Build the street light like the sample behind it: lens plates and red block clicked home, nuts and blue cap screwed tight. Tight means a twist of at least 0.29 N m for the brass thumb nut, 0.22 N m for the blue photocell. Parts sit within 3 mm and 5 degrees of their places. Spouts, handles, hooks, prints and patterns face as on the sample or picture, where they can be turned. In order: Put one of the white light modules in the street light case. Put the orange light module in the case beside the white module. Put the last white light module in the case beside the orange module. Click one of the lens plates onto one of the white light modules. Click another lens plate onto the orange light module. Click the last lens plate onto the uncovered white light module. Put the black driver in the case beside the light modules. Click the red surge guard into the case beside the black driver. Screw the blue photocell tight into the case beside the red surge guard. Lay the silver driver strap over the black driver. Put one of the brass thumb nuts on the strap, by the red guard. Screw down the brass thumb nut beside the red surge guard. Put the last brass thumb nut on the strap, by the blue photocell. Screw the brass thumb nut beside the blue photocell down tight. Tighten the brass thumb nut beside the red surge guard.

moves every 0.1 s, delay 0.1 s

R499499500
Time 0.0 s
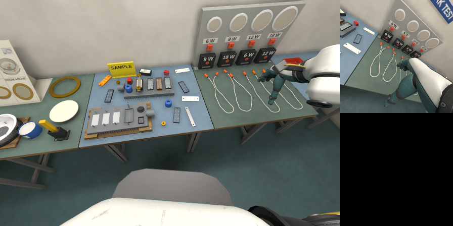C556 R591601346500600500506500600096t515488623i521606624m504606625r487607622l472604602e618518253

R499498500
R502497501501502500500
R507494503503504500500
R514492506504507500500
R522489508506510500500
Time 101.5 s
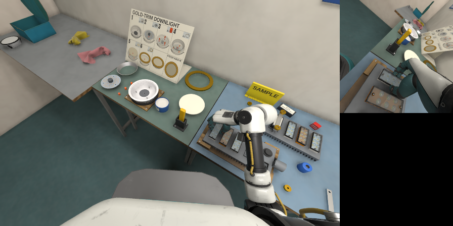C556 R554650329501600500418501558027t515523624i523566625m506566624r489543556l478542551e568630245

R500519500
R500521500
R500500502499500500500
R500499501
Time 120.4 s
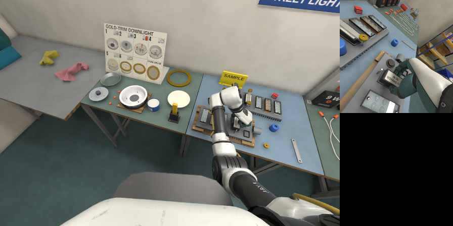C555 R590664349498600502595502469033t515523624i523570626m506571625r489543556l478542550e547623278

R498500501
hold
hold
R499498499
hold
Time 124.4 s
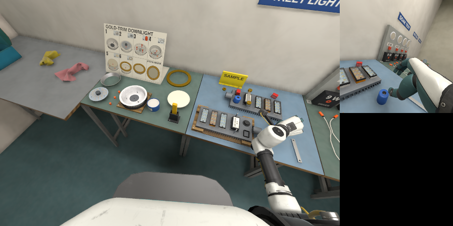C555 R643652342544577547583445512046t515516624i524578625m506578625r490540566l479539560e583625239

R499498499
hold
B504494506
B512483517
R501500502 B521470529
B529460538
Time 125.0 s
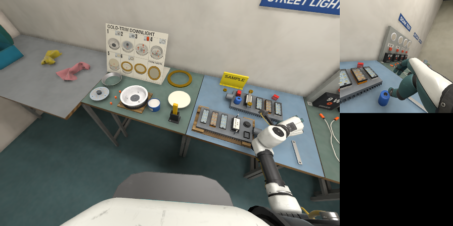C554 R644651343544576547583445512046t515516624i524578625m506578625r490540566l479539560e585625240

B535453545
B537450548
B537450548
B533455545
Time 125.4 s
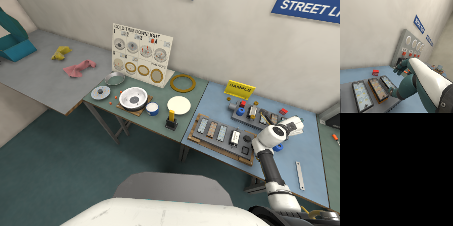C555 R643653343544577546583446512046t515516624i524578625m506578625r490540566l479539560e582625240

B527463537
B519473527
B511486514
hold
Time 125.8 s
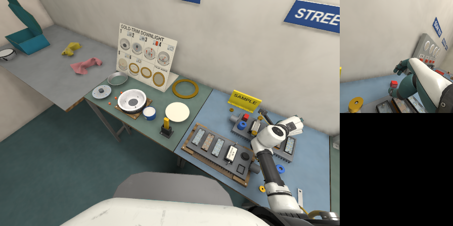C555 R641653342544577546583446512046t515516624i524578625m506578625r490540566l479539560e580625237

hold
hold
hold
hold
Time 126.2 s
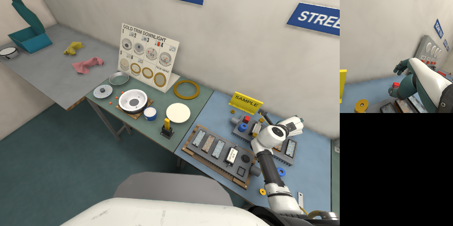C555 R643651342544577547583445512046t515516624i524578625m506578625r490540566l479539560e583625239

hold
hold
hold
hold
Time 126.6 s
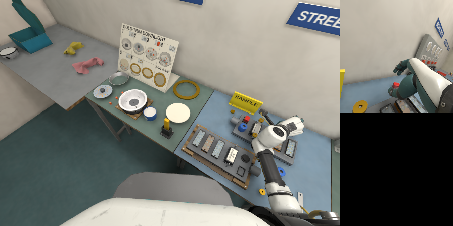C555 R643652342544577547583445512046t515516624i524578625m506578625r490540566l479539560e582625239

hold
R500498500t500501500i500499500m500498500
R507499500496498504500t500505500i500495500m500495500
R515498500491496508500m500495500
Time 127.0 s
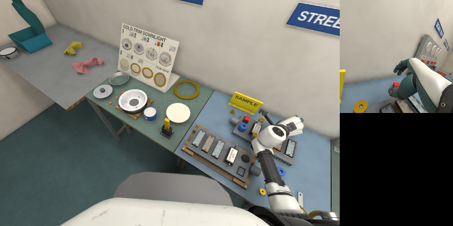C555 R643652342544577547583445512046t515516624i524578625m506577625r490540566l479539560e583625239

R524498499486493512500t500505500i500495500m500495500
R530500499482491514500i500498500
R534502500479489516500t501515497i499492499m500492498r500500498l500501498
R534505500478489516500t500505499i499497499m500497499r500500499l500500499
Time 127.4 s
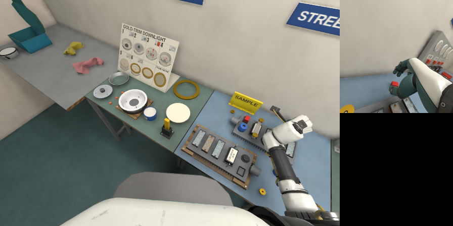C555 R651653341529589536588461527035t515522624i524572625m506571625r490540566l479539560e592619240

R532509500478490515500t499498500i500500501m500501500r501500500l500500501
R529513500480491513500i500503501r500500501l500500501
R521515501485493509500
R514516500489495506500
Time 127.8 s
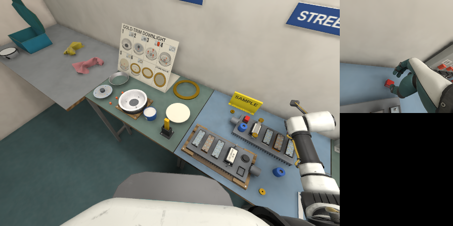C555 R663657341506599511588490546030t515524624i523570626m506570625r490540566l479539560e600610252

R506515499493497503500
R502511499
R499506499499499500500
R499501499
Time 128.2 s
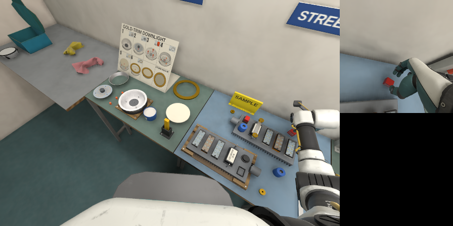C555 R667664340500600500586500551033t515523624i523571626m506571625r490540566l478539560e598608262

hold
hold
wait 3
R499499499
R500502499500501499500
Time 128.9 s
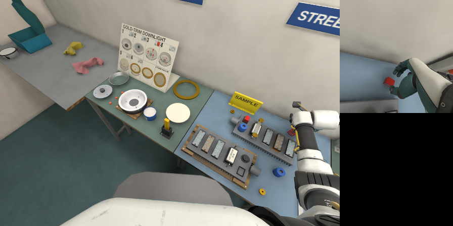C555 R667665340500600500586500552033t515523624i523571626m506571625r490540566l478539560e598608262

R500507499
R499510499
R499512499
R499512499
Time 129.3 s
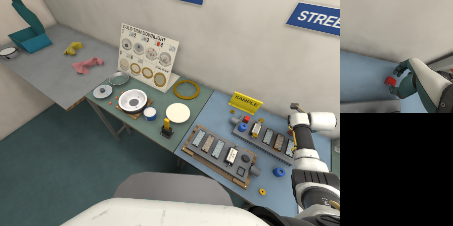C555 R667668340500600500586500551033t515523624i523571626m506571625r490540566l478539560e597609264

R499509500
R498504500
R499500499
hold
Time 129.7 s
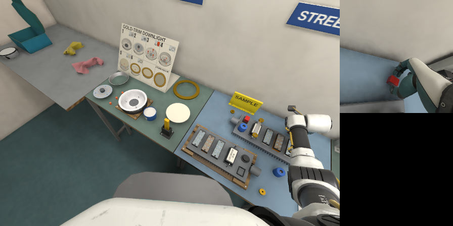C555 R667672340500600500586500551033t515523624i523571626m506571625r490540566l478539560e595609266

hold
hold
Rt500504500i500494499m500495500
hold
Rt500504500i500495500
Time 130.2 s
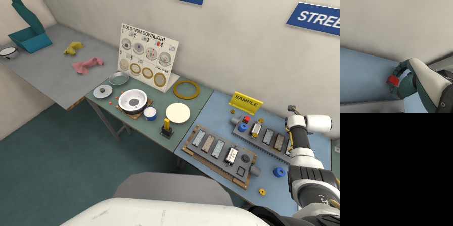C555 R668672340501600500586500551029t515524624i523568625m506568625r490540566l478539560e595609266

Rt500503500i500496500m500495500
Rt500503500i500496500m500495500
Rt500503500i500495500
Rt500499500i501500500m501500500
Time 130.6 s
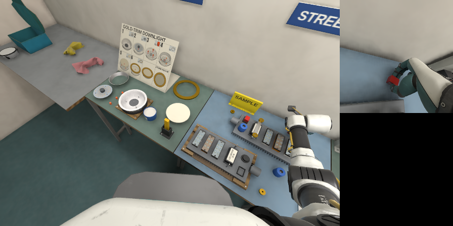C555 R668672340501600500586500551020t515527624i523563625m506563625r490540566l478539560e595609266

Rt501505499i500499499m500498499r500500499
R498498499t501511497i499497498m500496498r500500497l501500497
Rt501515496i499494498m499494497
Rr500500497
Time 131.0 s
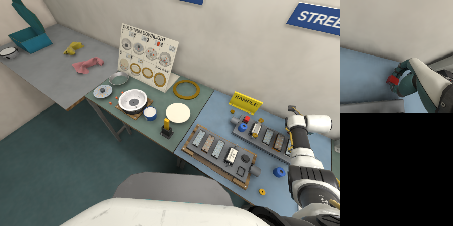C555 R667672340501600500586500551019t515529624i523563625m506563625r490540564l479539558e595609266

Ri499493499m499493498r500500497l501500497
hold
Rr500500497
Rr500501497l500500498
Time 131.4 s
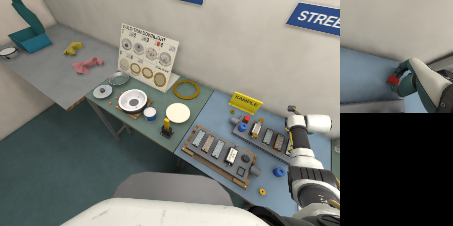C555 R667672340501600500586500551018t515529624i523562625m506562625r490540561l479539555e595609266

R499496499
R498486500500497500500
R496473501500493500500i499494498r500501498l500501498
R491463503501482500500
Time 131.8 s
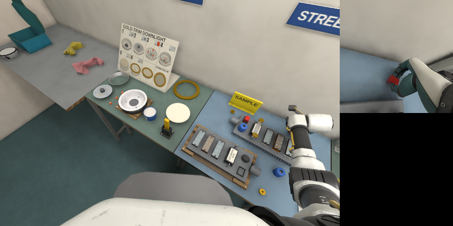C555 R667669340501600500585500553018t515529624i523562626m506562625r490541558l479539553e596609265

R484460505500471500500
R480466507500462500500r500501499l500501499
R478474510500458500500
R478482511500457501500
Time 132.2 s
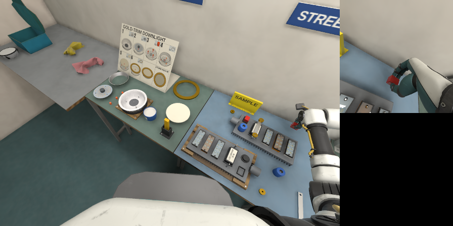C555 R662656343501600500558499581018t515529624i523562625m506562625r490542556l478541551e603605255

R478486512500457501500
R481490510501461500500
R483494507501468500500
R488496504501478500500
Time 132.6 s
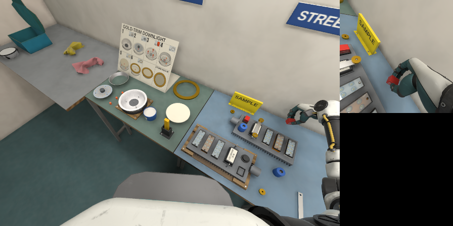C555 R654652347501600500507500600018t515529624i523562625m506562625r490542556l478541551e608600256

R492496503500486501500
R496497501500493501500
hold
hold
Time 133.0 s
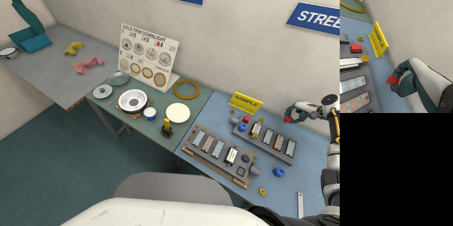C555 R652652348500600501490499599018t515529624i523562625m506562625r490542556l478541551e607598261

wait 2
R498498499 B498505496
B493515488
B488527479
B484538472
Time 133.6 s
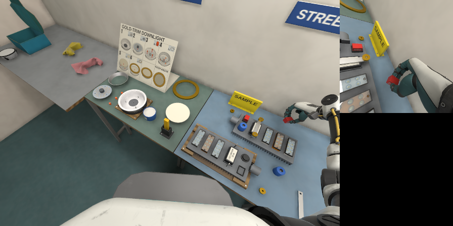C555 R650653348499600501490499599018t515529624i523562625m506562625r490542556l478541551e605598260

B481546466
B478551462
Rt500512497r499501499l500501500 B477553460
B478553460
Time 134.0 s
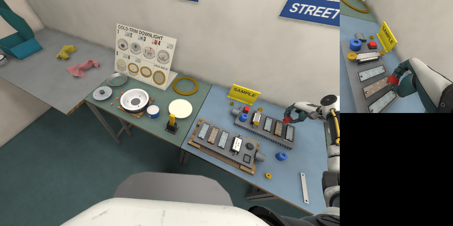C555 R651651348500600501490499599018t515529624i523562625m506562625r490542556l478541551e607598260

B479551462
B482545466
B485537472
B488528478
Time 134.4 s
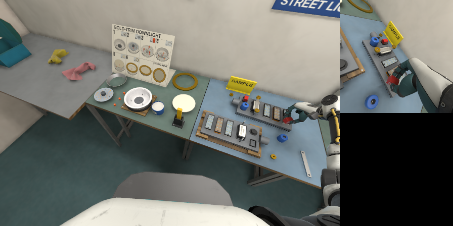C555 R652651349500600501490499599018t515529624i523562625m506562625r490543556l478542551e609598262

B492516487
hold
hold
hold
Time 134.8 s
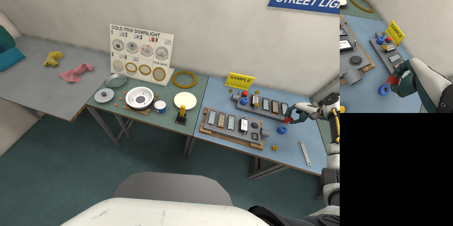C555 R653651349500600501490499599018t515529624i523562625m506562625r490543556l478542551e609598262

hold
R495496499500500499500
hold
R498496498
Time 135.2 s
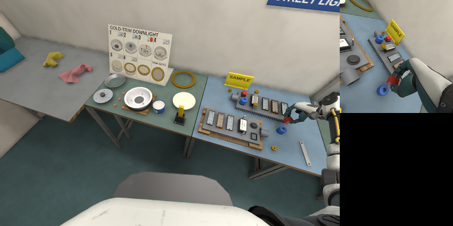C555 R651652348500600501490499599018t515529624i523562625m506562625r490543556l478542551e607598260

hold
hold
hold
hold
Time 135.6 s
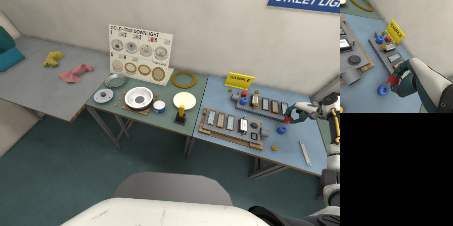C555 R652652348500600501490499599018t515529624i523562625m506562625r490543556l478542551e608598261

R487493495500492500500
R475489490500482500500
R461489484500471500500
R452494480500464500500
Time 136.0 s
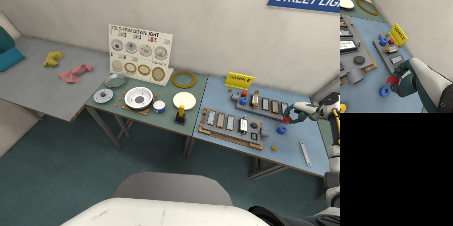C555 R648650347500600501480499598018t515529624i523562625m506562625r490543556l478542551e609597258

R446499478500460500500
R445502478500458500500
R445506479499458500500
R447511480499460501500
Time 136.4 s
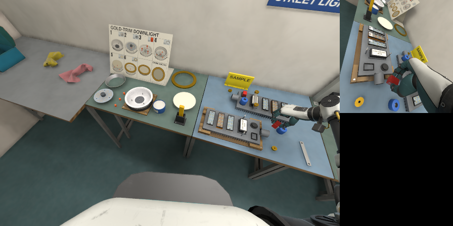C555 R629650340501600501435500576018t515529624i523562625m506562625r490543556l478542551e611597252

R455517483499466501500
R465520487500474501500
R478518492500484500500
R489513496500493500500
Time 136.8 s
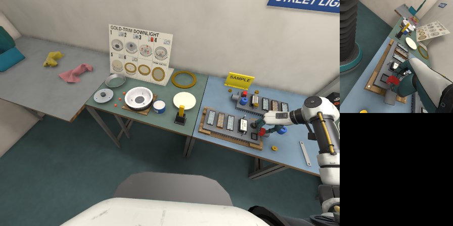C555 R612656333500600500408500539018t515529624i523562625m506562625r490543556l478542551e606604253

R496506498
R499501499
hold
hold
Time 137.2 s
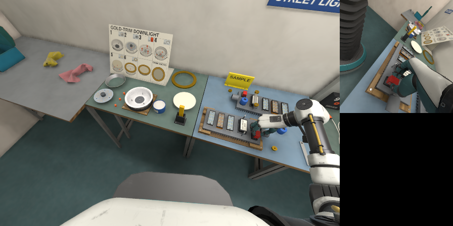C555 R609660332500600500406500533018t515529624i523562625m506562625r490543556l478542551e603606254

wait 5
R499499500
hold
R499499500
hold
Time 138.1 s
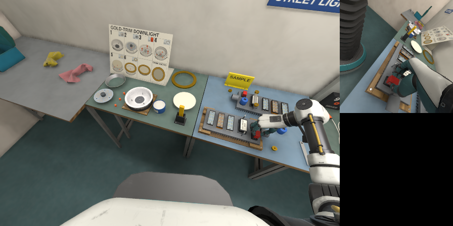C555 R609660332500600500406500533018t515529624i523562625m506562625r490543556l478542551e603606254

hold
R499498500499500502500
R500498500498500507500
R501499500497500510500
R502499501497500512500
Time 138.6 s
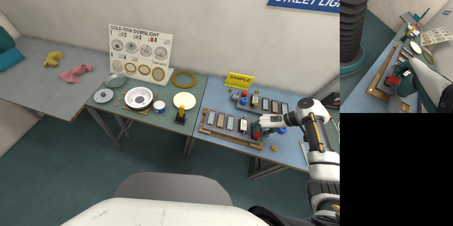C555 R610660332492600498406493533018t515529624i523562625m506562625r490543556l478542551e603606258

R501500500498500509500
R499501500499500505500
R499502499
R500501500
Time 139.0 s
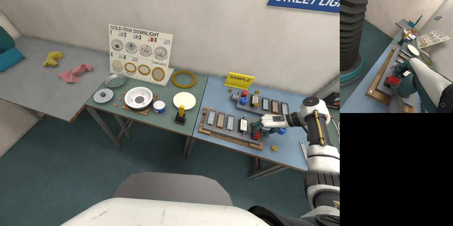C555 R609661332484599496407486533018t515529624i523562625m506562625r490543556l478542551e602605261

R502500500
R502499501
R501498500500500499500
R500499500500500498500
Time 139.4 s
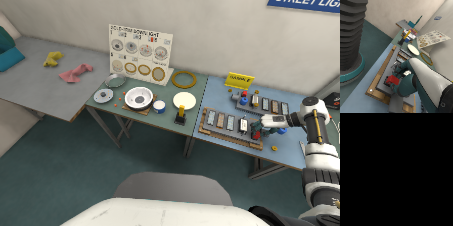C555 R610662333484599496407486533018t515529624i523562625m506562625r490543556l478542551e601604264

R499500499501500496500i499493498m500493497
R497501499502500493500
R497501498503500491500
R496502498503500490500
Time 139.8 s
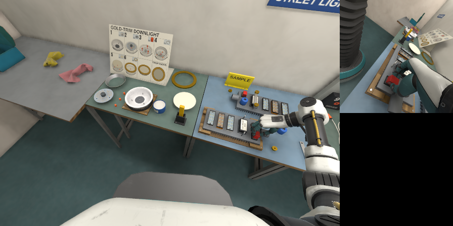C555 R610662333491600498406492533018t515529624i523562625m506562625r490543556l478542551e602606260

R496501498502500492500
R497502498
R498501499
hold
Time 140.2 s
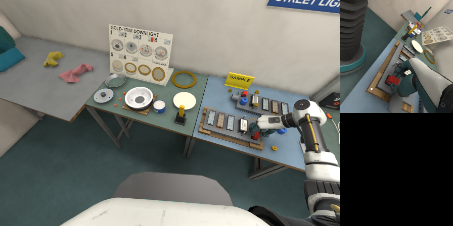C555 R609664332498600500405498533018t515529624i523562625m506562625r490543556l478542551e602607256

hold
Rt500515496i499491497m500492496r500500501
R499501499t502527490i498485494m500486493l501499501
R499504500t503534485i498482492m499483491
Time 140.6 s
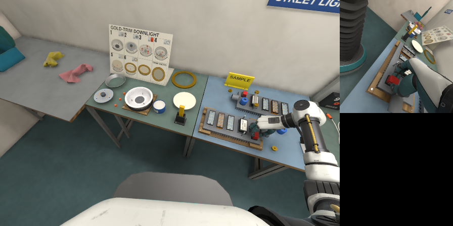C555 R609664332498600500405498533018t515529624i523562625m506562625r490543556l478542551e601607256

R499506499l501500500
R499507499t503535485i498482493m499483492r500500499
R499510499
R499512499500500500500
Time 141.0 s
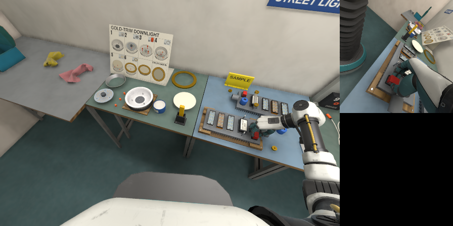C555 R610664333498600500405498533016t515530624i524561625m507561624r490543556l478542551e602608257

R499514499t505536484
R499516498
R499518499
R499520499
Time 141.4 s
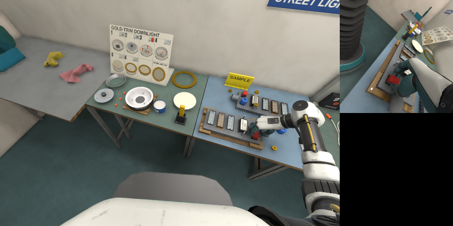C555 R610665333499600501405499532016t515530624i525561625m508561624r490543556l478542551e602608258

R500500502500500500500
hold
hold
hold
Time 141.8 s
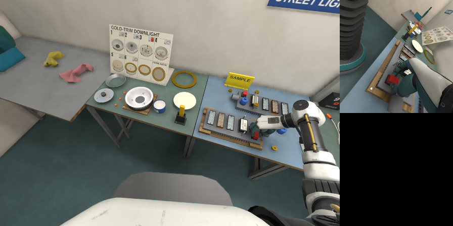C555 R610664333499600501405498532016t516530624i525561625m508562625r490543556l478542551e601608257

hold
hold
R499500501
R499498501
hold
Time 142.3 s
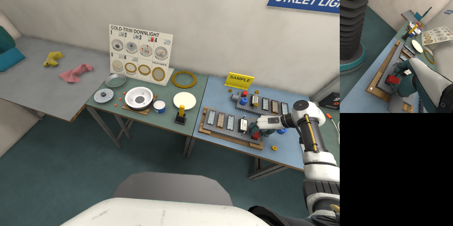C555 R610664333499600501405498532016t516530624i525561625m508562625r490543556l478542551e601608257

hold
hold
R499497501
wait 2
Rt502527489i497487495m498486494
Rt500510498i499495499m499495499
Rt500499500i500501500m500501500
R500497501t500497500i500503500m500503500
R500497501t500496499i500505499m500505499
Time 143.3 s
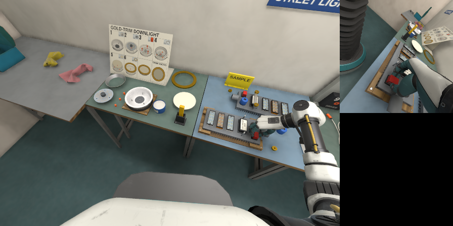C555 R609664333499600501405498532019t516528624i525562625m508562626r490543556l478542551e601608256

Rt499495500i499507500m499507500r500500503l501498502
Rt499496500r500499504l501497503
Rt499498501r500498507l500498505
Rm499500500r500499504
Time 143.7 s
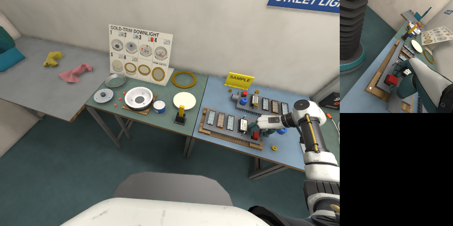C555 R610664333499600501405498532031t515523624i524569625m507570625r490542558l479540553e601607256

Rt500501500r500501504l500500503
Rr500500502
Rr500500502l501500502
hold
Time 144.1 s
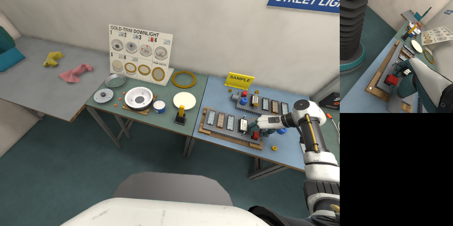C555 R610664333499600501405498532031t515524624i524570625m506570625r490541564l478539557e601607256

Rr500499501l500500502
R501493500500502500500t500490500i499510500m500510500r500499501
R507483502500507500500l500500501
R519477504500516500500r500500501
R533479507500527500500
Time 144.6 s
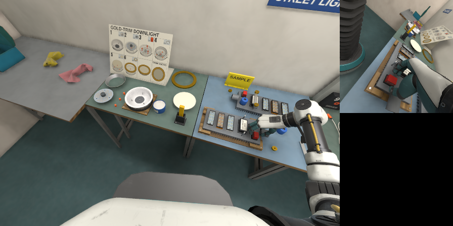C555 R611661333499600501407498536045t515517624i524577625m506577625r490540565l478539559e603606255

R542486509499535500500
R546492511499538499500
R546495512500539499500
R546498511500539499500
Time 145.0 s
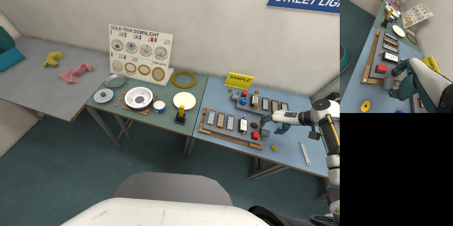C555 R626656337499600500429499571050t515514624i523580625m506580625r490541566l479539559e609600251

R546500511500539499500
R546503511500539499500
R541507510500535499500
R533512508500529500500
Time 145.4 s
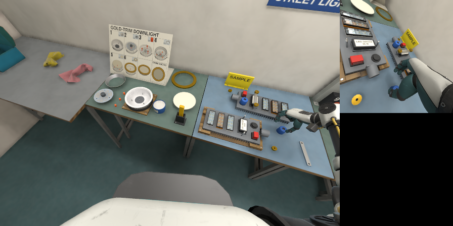C555 R646656342500600500480500598051t515514624i523580625m506580625r490541566l479539559e609599253

R521514506500519499500
R509513503500509499500
R501509501500503499500
R499504499
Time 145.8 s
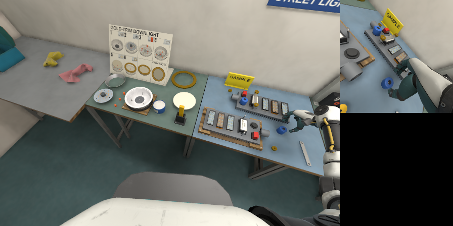C555 R654661344499600500503500600051t515514624i523580625m506580625r490541566l479539559e606601257

hold
hold
R498498499
hold
